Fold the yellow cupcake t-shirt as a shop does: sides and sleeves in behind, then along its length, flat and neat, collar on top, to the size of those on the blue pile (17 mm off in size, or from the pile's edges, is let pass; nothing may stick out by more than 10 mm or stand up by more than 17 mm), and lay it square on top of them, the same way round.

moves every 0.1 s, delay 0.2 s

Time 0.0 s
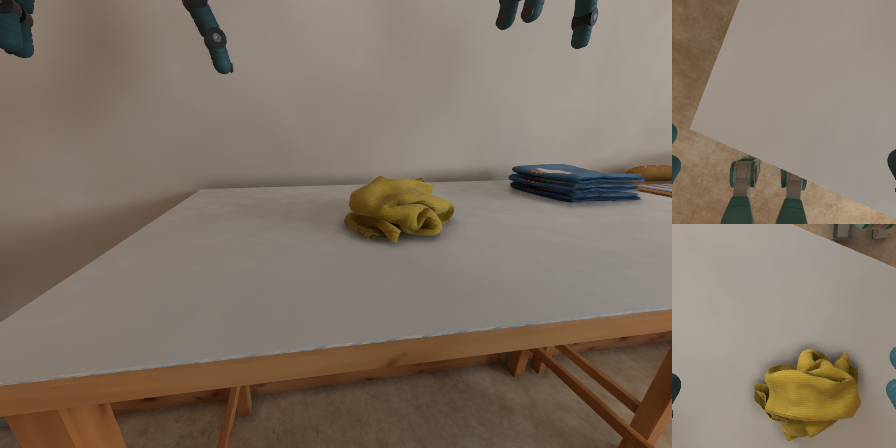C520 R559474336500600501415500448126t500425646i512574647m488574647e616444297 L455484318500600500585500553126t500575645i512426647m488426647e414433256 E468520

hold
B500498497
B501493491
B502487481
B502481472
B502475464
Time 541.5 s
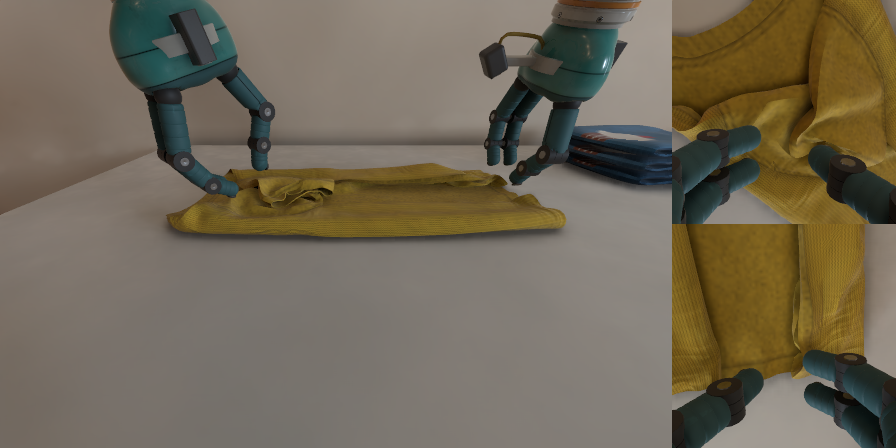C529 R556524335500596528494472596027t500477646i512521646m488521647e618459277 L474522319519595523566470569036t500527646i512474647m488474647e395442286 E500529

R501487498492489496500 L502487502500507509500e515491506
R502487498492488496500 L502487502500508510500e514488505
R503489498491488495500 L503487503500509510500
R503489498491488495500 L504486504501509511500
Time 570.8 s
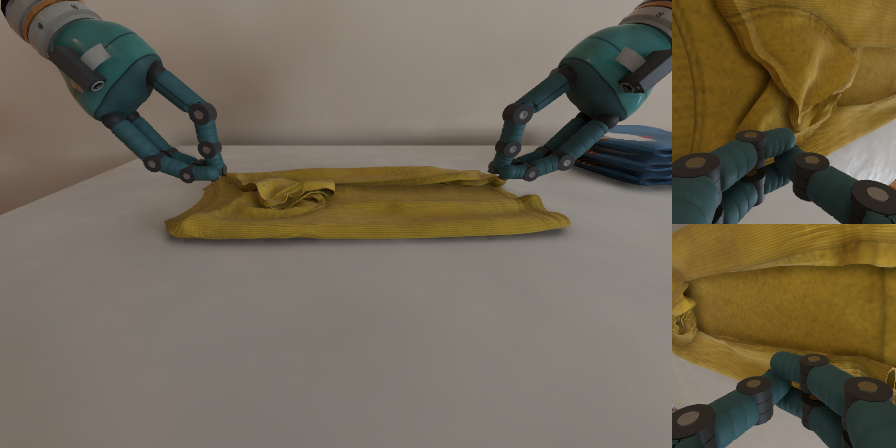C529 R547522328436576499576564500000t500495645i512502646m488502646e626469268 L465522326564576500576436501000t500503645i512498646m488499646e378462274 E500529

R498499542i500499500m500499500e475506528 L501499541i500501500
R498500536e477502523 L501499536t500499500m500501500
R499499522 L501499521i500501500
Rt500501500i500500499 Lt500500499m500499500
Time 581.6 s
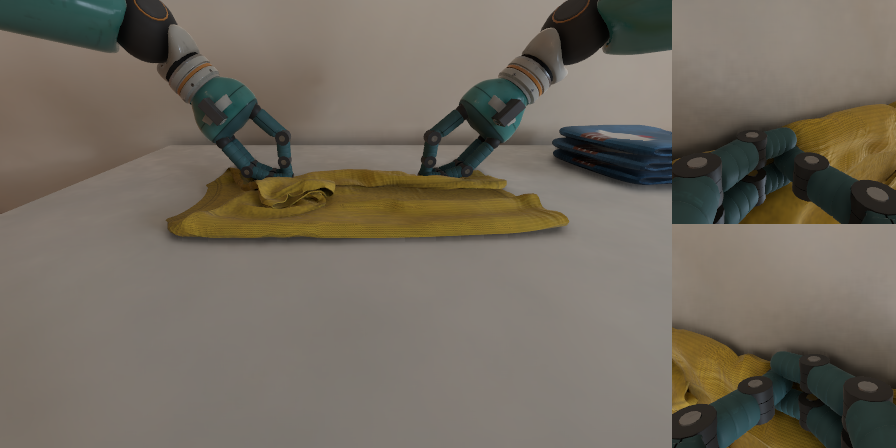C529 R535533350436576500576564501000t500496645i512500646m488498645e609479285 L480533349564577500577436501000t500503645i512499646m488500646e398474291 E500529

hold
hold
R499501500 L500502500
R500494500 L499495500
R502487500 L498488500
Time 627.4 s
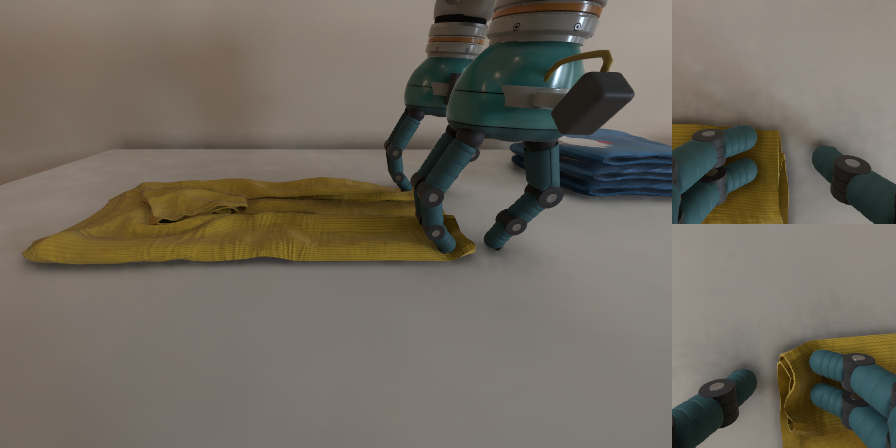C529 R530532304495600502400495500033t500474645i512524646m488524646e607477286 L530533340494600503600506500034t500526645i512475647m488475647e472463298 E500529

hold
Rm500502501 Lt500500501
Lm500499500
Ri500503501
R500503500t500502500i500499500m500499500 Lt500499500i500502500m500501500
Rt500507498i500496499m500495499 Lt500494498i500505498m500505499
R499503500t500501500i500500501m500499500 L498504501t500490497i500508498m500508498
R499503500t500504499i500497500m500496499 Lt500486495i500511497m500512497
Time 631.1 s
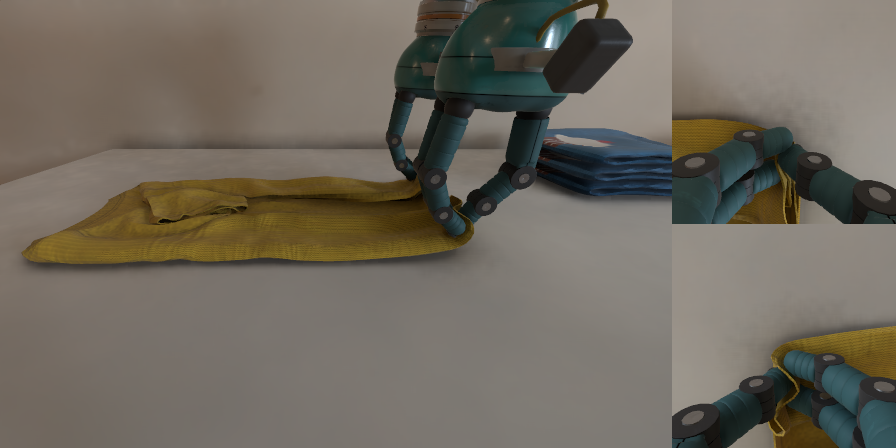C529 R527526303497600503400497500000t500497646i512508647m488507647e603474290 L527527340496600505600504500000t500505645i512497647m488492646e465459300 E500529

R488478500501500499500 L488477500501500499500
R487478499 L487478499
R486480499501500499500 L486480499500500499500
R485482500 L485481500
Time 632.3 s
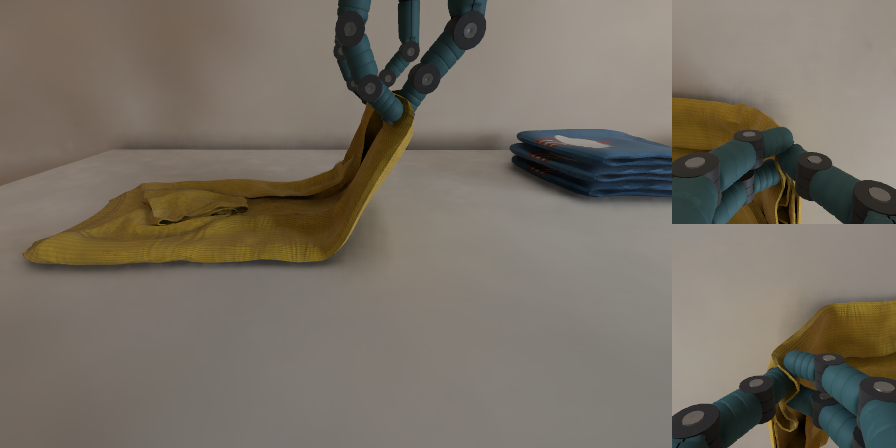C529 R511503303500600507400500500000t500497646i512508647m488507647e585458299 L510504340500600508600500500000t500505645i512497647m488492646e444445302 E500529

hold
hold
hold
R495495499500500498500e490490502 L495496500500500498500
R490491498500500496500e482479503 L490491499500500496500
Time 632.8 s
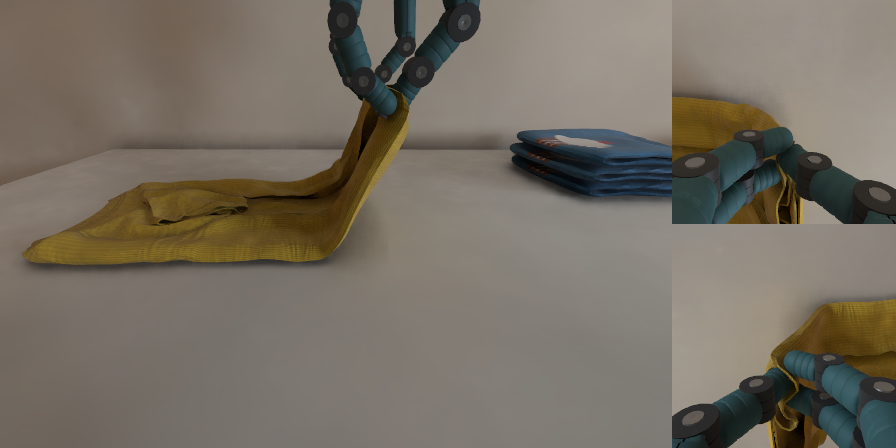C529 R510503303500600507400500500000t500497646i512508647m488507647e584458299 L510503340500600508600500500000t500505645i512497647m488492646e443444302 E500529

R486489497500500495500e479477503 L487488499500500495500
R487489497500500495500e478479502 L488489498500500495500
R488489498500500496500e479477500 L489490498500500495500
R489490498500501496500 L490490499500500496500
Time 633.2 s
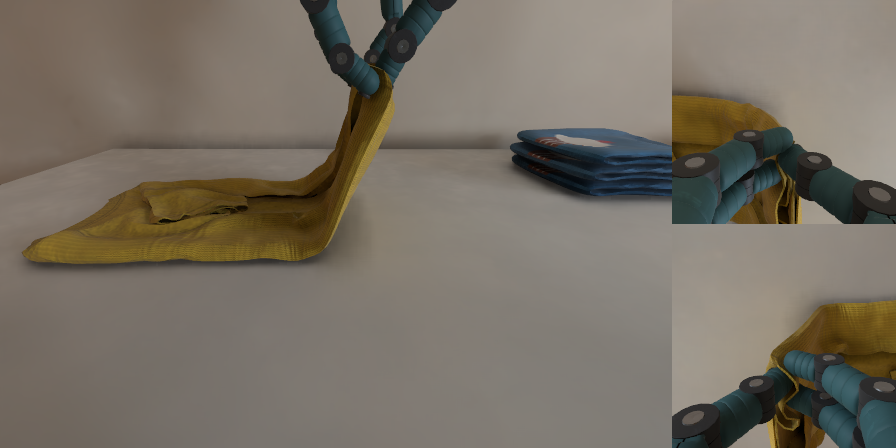C529 R506499302506600507400506500000t500497646i512508647m488507647e578451300 L506499340506599509600494500000t500505645i512497647m488492646e437443302 E500529

R493493499 L494493500500500497500
R498498500 L498498500500500499500
hold
hold
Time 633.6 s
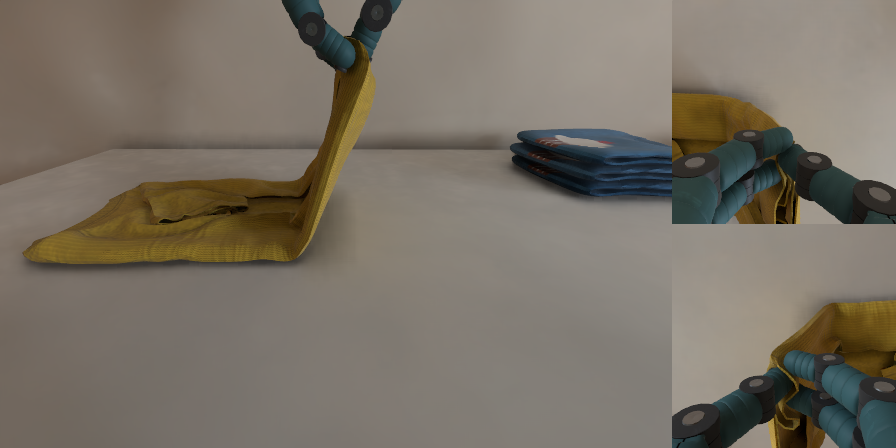C529 R502495301511599507401511501000t500497646i512508647m488507647e571444301 L502496339511599509599489500000t500505645i512497647m488492646e430442301 E500529

hold
B500502500
B500507500
B500513500
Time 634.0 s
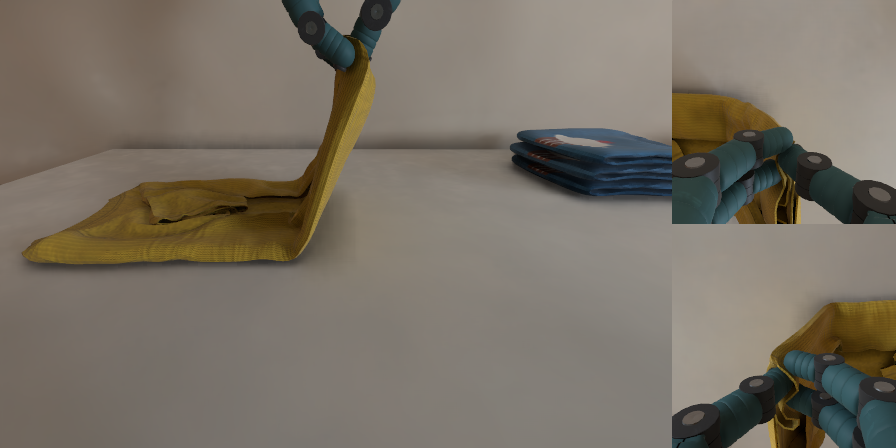C529 R502495301511599507401511501000t500497646i512508647m488507647e571444301 L502496339511599509599489500000t500505645i512497647m488492646e430442301 E500529

B500519500
B501523500
B501527500
B501531500
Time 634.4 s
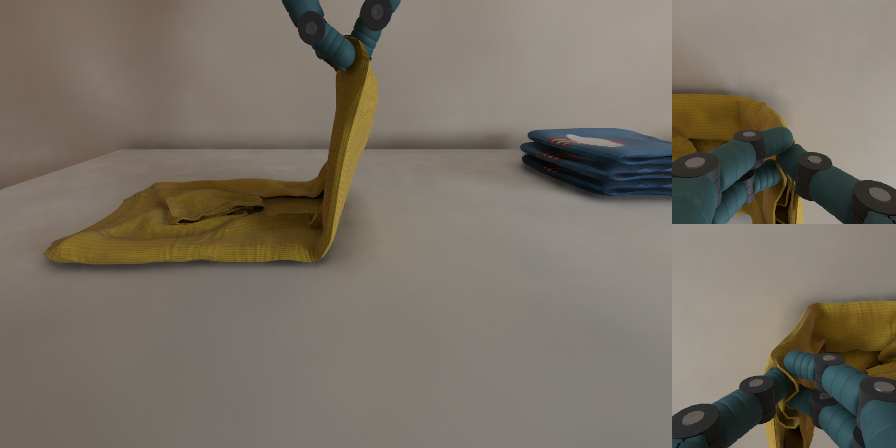C529 R502495301510599507401510501000t500497646i512508647m488507647e572444301 L502496339511599509599489500000t500505645i512497647m488492646e431442301 E500529

B501534500
B501535500
B501535500
B500535500
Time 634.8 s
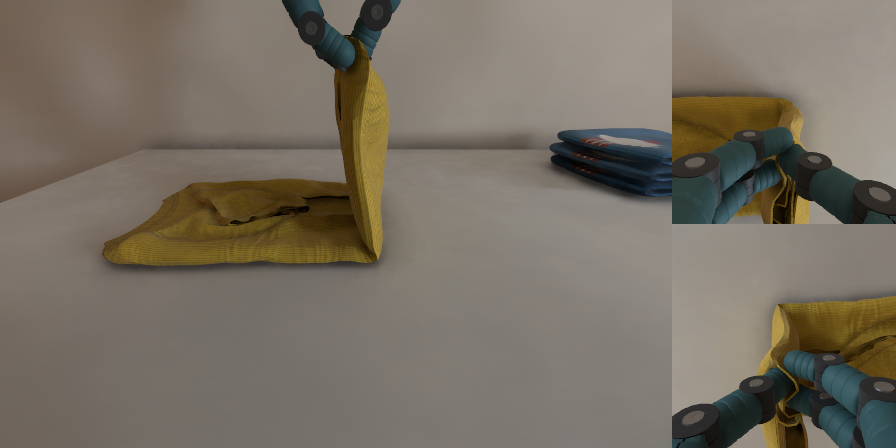C529 R502495301510599507401510501000t500497646i512508647m488507647e573444301 L502496339511599509599489500000t500505645i512497647m488492646e432442301 E500529

B500534500
B501531500
B501528500
B501524500
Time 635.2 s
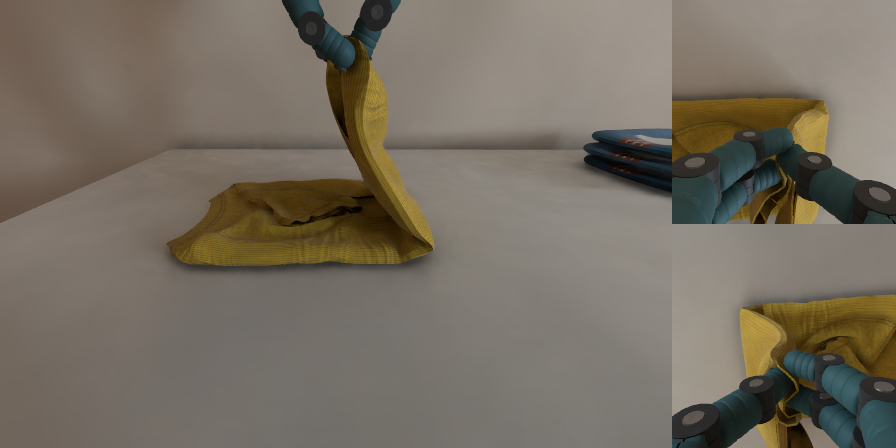C529 R502495301511599507401511501000t500497646i512508647m488507647e573444301 L502496339511599509599489500000t500505645i512497647m488492646e432442301 E500529

B500520500
B500515500
B500509500
hold
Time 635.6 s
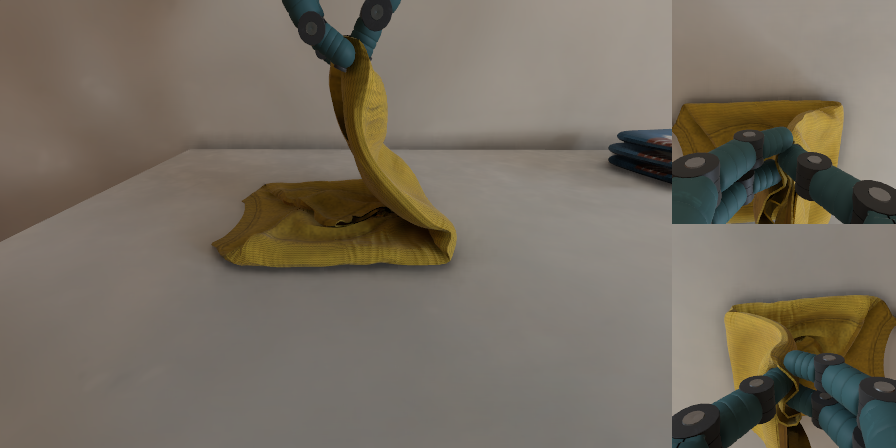C529 R502495301511599507401511501000t500497646i512508647m488507647e572444301 L502496339511599509599489500000t500505645i512497647m488492646e431442301 E500529

hold
hold
hold
hold
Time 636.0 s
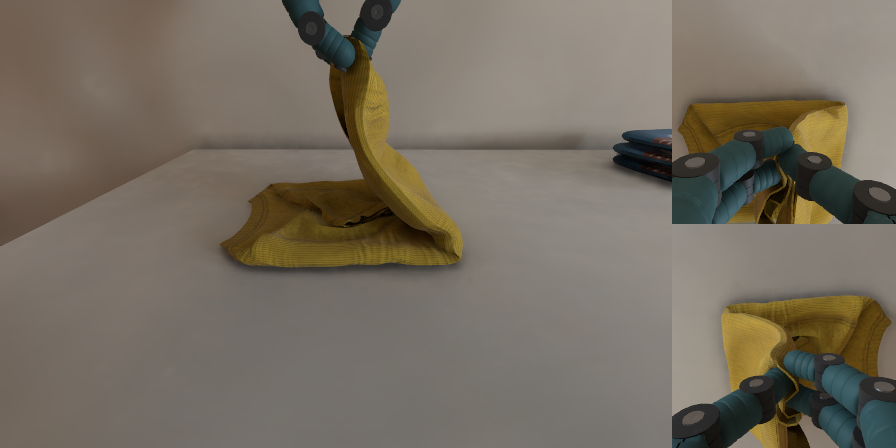C529 R502495301511599507401511501000t500497646i512508647m488507647e571444301 L502496339511599509599489500000t500505645i512497647m488492646e429442301 E500529

hold
L500500500
hold
hold
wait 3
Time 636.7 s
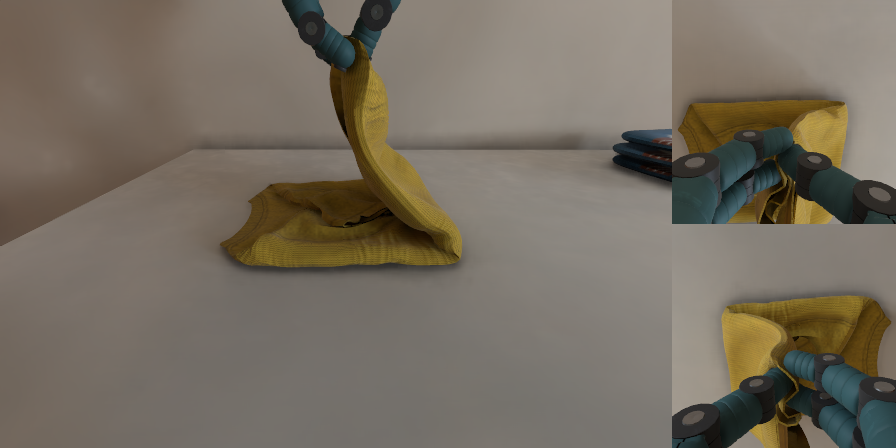C529 R502495301511599507401511501000t500497646i512508647m488507647e571444301 L502496339511599509599489500000t500505645i512497647m488492646e430442301 E500529

R496502500500500498500 L497502500500500498500
R493504500500500496500e486492500 L493504500500500496500
R490505499500500495500e483488500 L490505500500500495500
R490505499500500495500e480490500 L489505500500500494500
R490506499500500494500 L489507500500500494500
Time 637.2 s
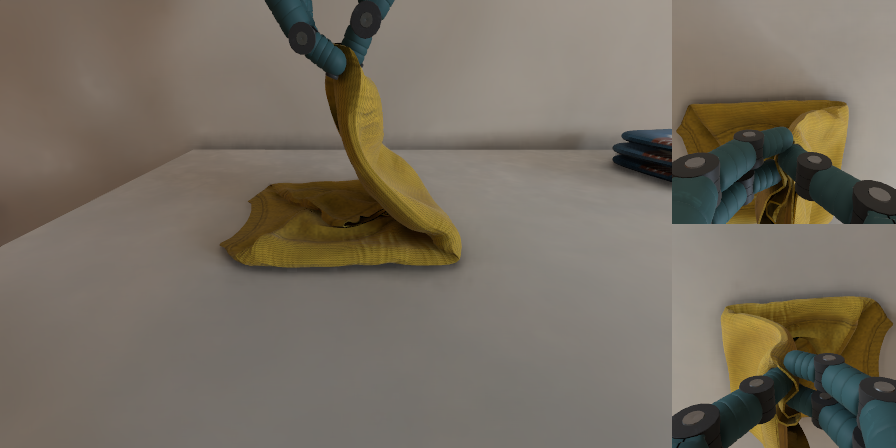C529 R500496301514599507401514501000t500497646i512508647m488507647e568443301 L500497339515599509599485500000t500505645i512497647m488492646e427443300 E500529

R488506500500499493500 L489506500500500493500
R488510500500499493500e473496499 L488510500499500493500
R487509500500500493500e474490496 L487509500500500492500
R487509499500500492500e472494496 L487510500500500492500
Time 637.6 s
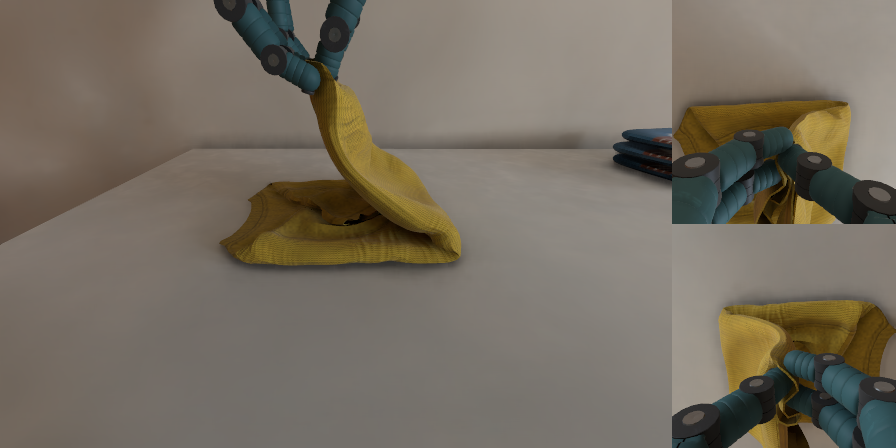C529 R496499301524597507403524500000t500497646i512508647m488507647e558440301 L496500339524597509597476500000t500505645i512497647m488492646e418446299 E500529

R487511499500500492500e470496495 L487512500500500492500
R488511500500500492500e469494493 L488511500500500492500
R488511500500500492500e470498493 L488511500500500491500
R488513499500500492500e470505494 L488513499500500491500
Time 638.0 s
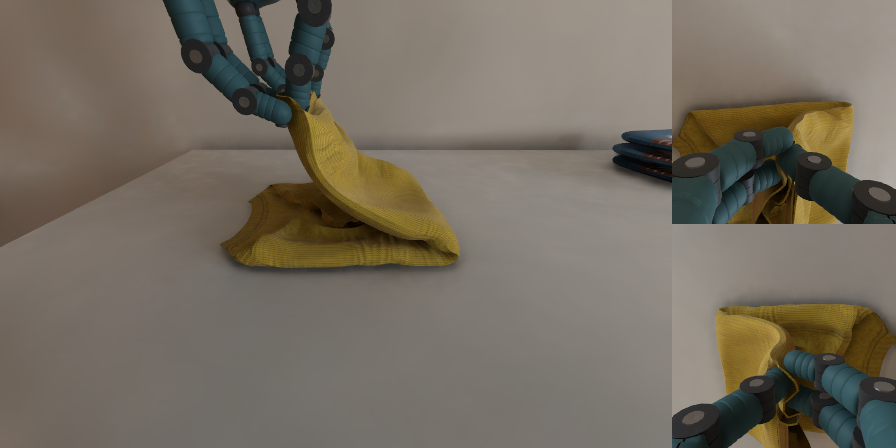C529 R491504301535593507407535500000t500497646i512508647m488507647e546438299 L491505339535593509593464500000t500504645i512497647m488492646e408452296 E500529

R488513499500500491500e470505492 L488513500500500491500
R489513500500500492500e470502490 L489513500500500491500
R490515500500499492500e472505490 L490516500499500492500
R490514500501499492500e470507489 L491513500500500492500
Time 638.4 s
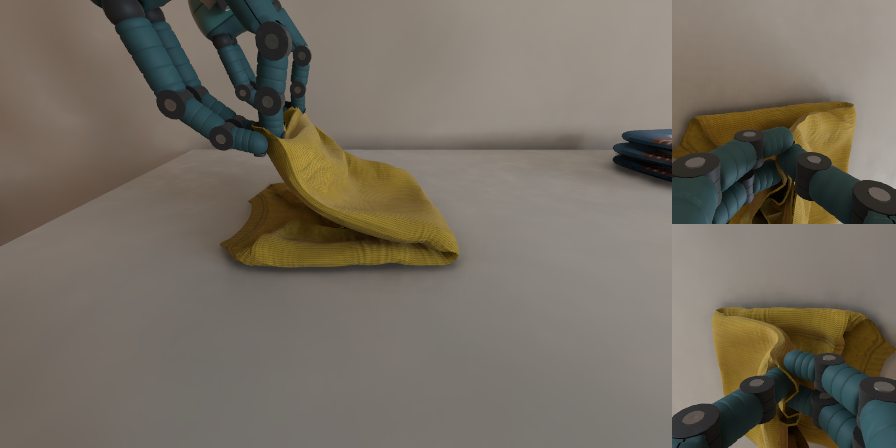C529 R486509301548588506412548500000t500497646i512508647m488507647e532438296 L486510339548588509588452500000t500504645i512497647m488492646e398457291 E500529

R490515499500500493500e472507488 L491515500500500492500
R491515499500500493500e474510489 L491516500500500493500
R492515500500500494500 L492515500500500494500
R493515500500500494500 L493515499500500494500
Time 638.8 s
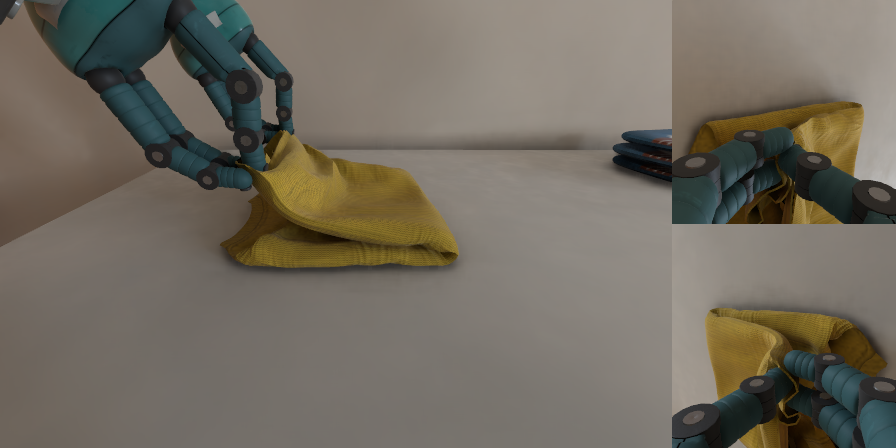C529 R482515301557582507418557500000t500497646i512508647m488507647e520441291 L482516339558581509582442500000t500504645i512497647m488492646e391464287 E500529

R493514500500500495500e479513489 L494514500500500494500
R494514499500500495500e481511488 L494514500500500495500
R495511500501500496500e485510490 L495511500500500496500
R497508499e490507494 L497508499500500498500
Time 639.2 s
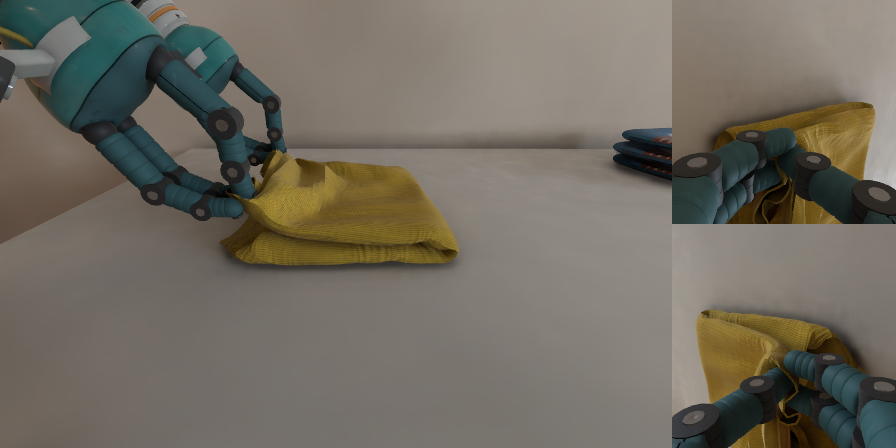C529 R479521301565576506424565500000t500497646i512508647m488507647e510448287 L479522339564576509576435500000t500504645i512499646m488492646e387469284 E500529

R499502500 L499502500
hold
hold
R500501500500500499500 L500501501500500499500
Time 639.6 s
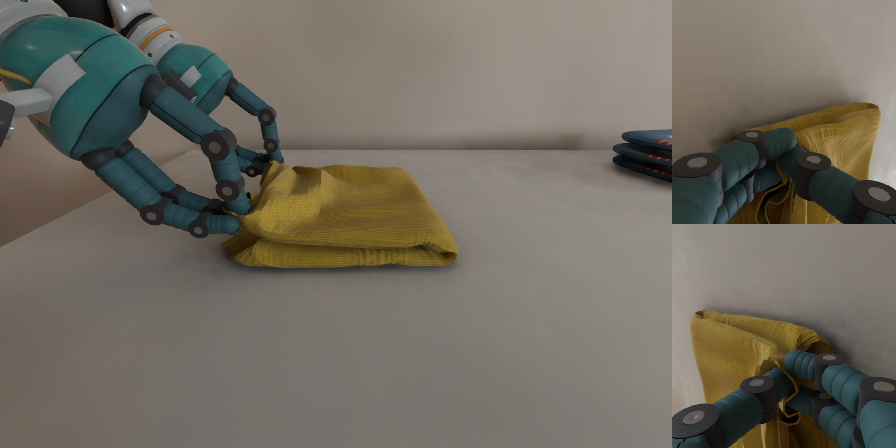C529 R478524300567574507426567500000t500497646i512508647m488507647e506451284 L478525338567574509574433500000t500504645i512499646m488492646e386472282 E500529

R499503499 L499502501500500498500
R499504498499500498500 L499503501
R499504498 L499503501500500499500
R499504499500500498500 L499503501500501498500
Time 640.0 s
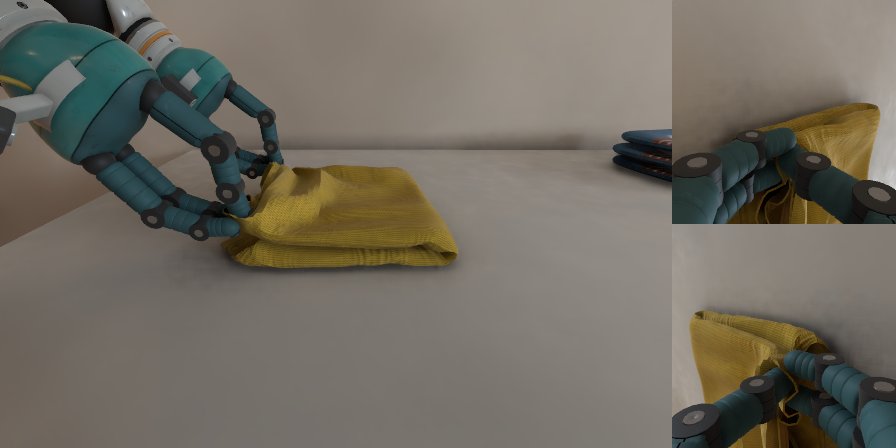C529 R478525300567573507426568500000t500497646i512508647m488507647e506451283 L478526339568573509573432500000t500504645i512499646m488492646e386473282 E500529

R499503499 L499503501
R499502499 L499502501500500499500
hold
L500500500
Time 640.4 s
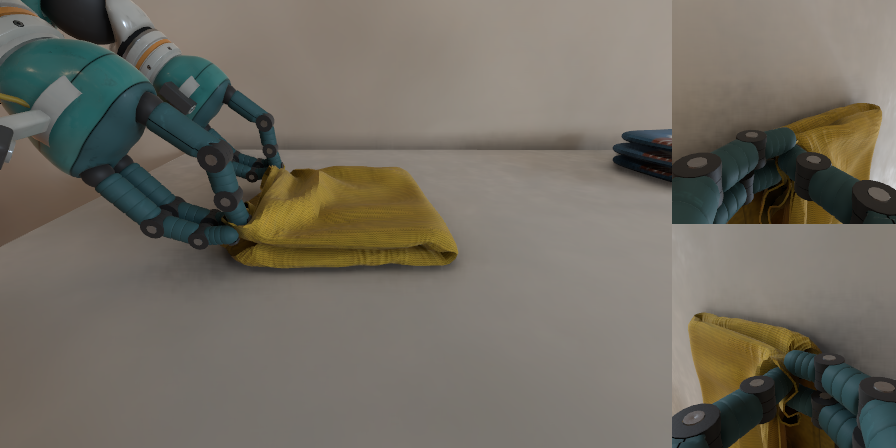C529 R477527300569572507428569500000t500497646i512508647m488507647e504454282 L477527339569572508572431499000t500504645i512499646m488492646e386474281 E500529

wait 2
Rt500515491i500488494m500488494 Lt500487492i500509495m500511495
Rt500503496i500496497m500497497 Lt500497497i500499498m500503498
Rt500491499i500504499m500506499 Lt500509500i500489500m500495500
Rt500487500i500507500m500508500 Lt500512501i500486501m500493501
Rt500487501i500508501m500509501 Lt500513501i500486502m500492501
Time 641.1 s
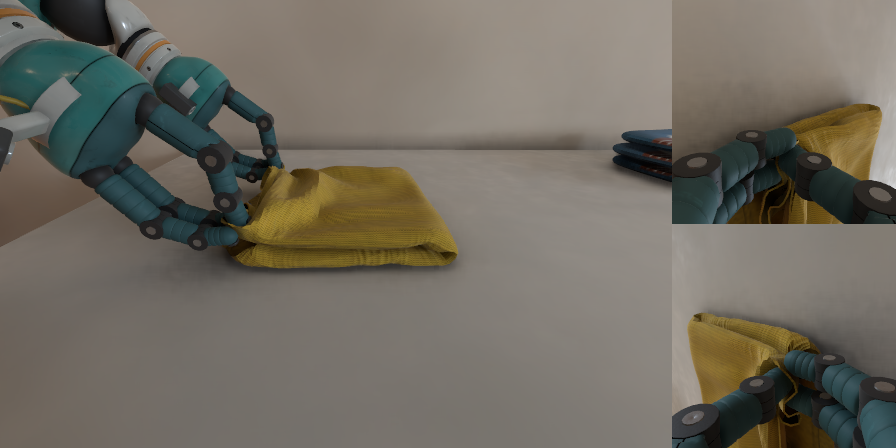C529 R477527300569572507428569500000t500497645i512508647m488507647e504454282 L477527339569572508572430500000t500505645i512499646m488492646e386474281 E500529

Rt500492501i500505501m500505501 Lt500507501i500492501m500495501
Rt500498500i500501500 Lt500502500i500498500m500498500
Lt500499500
L500499500
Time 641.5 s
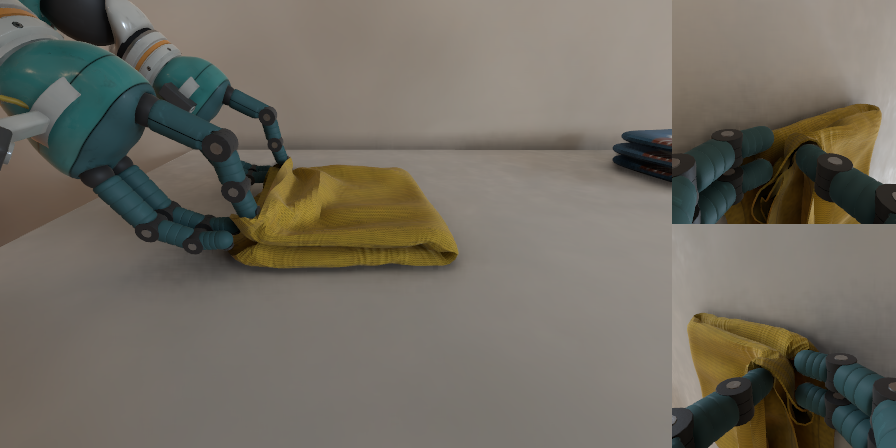C529 R477527300569572507428569500015t500483646i512515647m488515647e504454282 L477527339569572508572430500016t500517646i512484647m488485647e386474281 E500529

R500499500
L501499500
R500499500 L501499500
R500499500
L500499500
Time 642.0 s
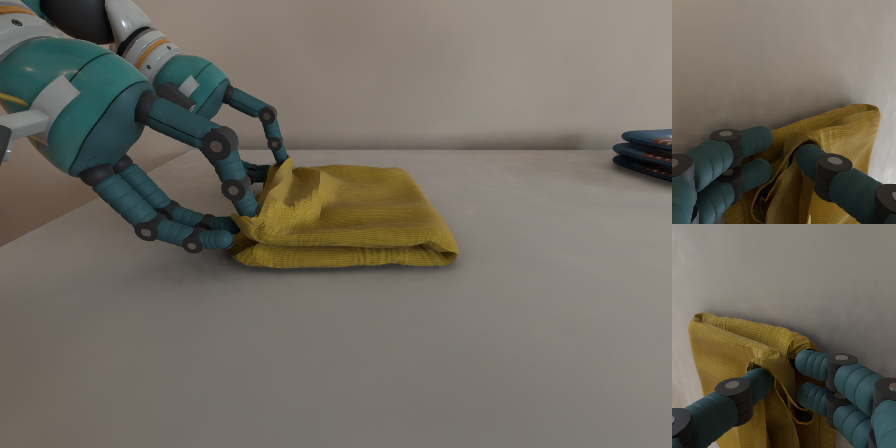C529 R477526300569572507428569500015t500484645i512515646m488515647e504454282 L477526339569572508572430500014t500516646i512485647m488485647e386474281 E500529

R500499500
hold
hold
hold
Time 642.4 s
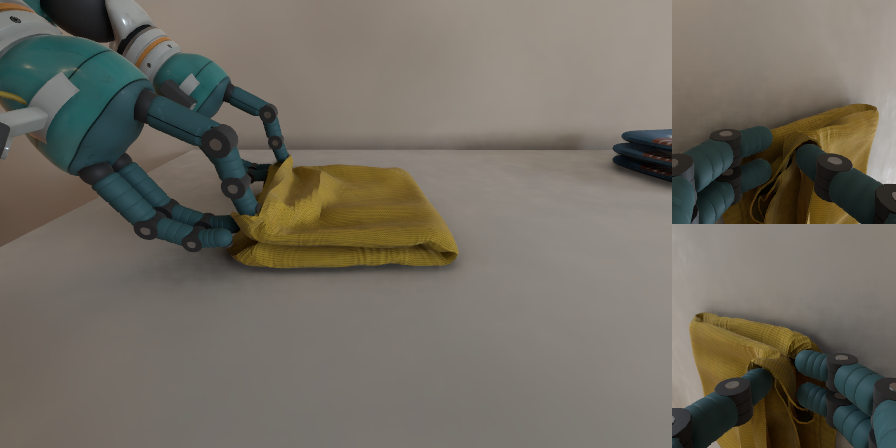C529 R477526300569572507428569500015t500484645i512515646m488515647e504453282 L478526339569572508572430500014t500516646i512485647m488485647e386474281 E500529

R492498500500500501500t500499500i500501500m500501500 L492498500500500501500t500501500i500499500m500499500
R484495500500500503500 L483495500500500503500
R482492500500500505500 L481492500500500506500
R485489501500500508500t500498500i500502500m500502500 L485489499500500508500t500502500i500498500m500498500
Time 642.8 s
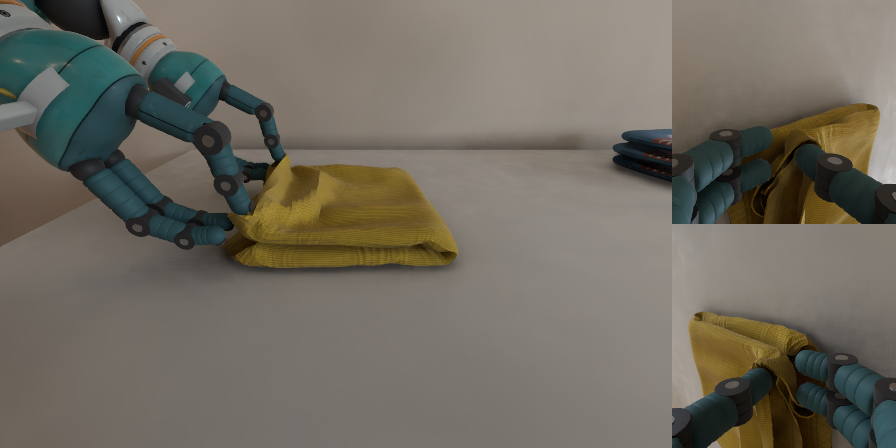C529 R475525300568573506427568500015t500483645i512515646m488515647e503454282 L475525339568572508573431500015t500516646i512484647m488484647e385474281 E500529

R489485502500499510500t500498500i500502500m500502500 L489485499500499510500t500502500
R493482501500500512500 L493483499500500512500
R497482501500500513500e520472512 L497481499500500513500
R501482501500500513500 L500482498500500513500
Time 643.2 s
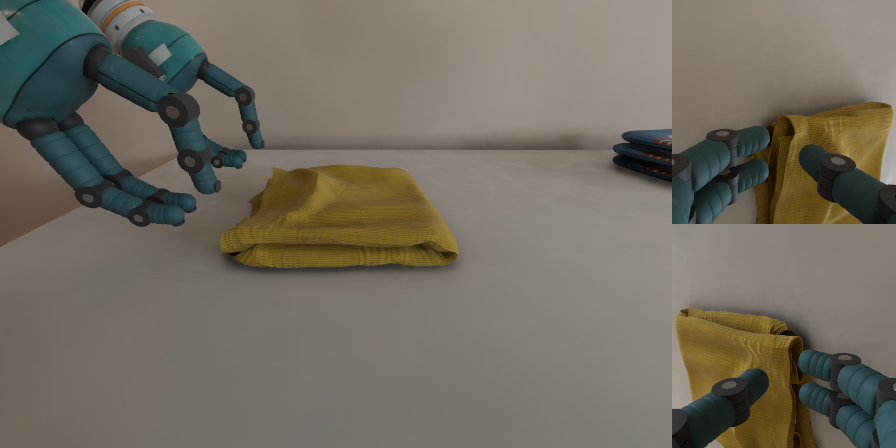C529 R469520300559581507419559499019t500481645i512517647m488517647e503451281 L469520339559581509581441500019t500518646i512483647m488483647e383468280 E500529

R502482501500500512500 L501482498500500513500
R503483501500500512500 L502482498500500512500
R503484501500501511500 L503484498500500511500
R503485502500501510500 L504485498500500511500
